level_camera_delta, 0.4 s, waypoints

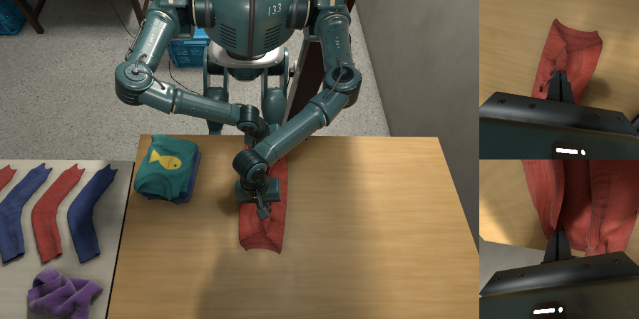R 131 828 436, 47 88 1, -88 47 3, 3. L 82 773 220, 24 95 -19, -97 25 2, 2. Base. Camera 859, 1 90 43, 100 -2 0

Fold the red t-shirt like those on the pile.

R495499501500500500501 L509486510496470507501 B500500500
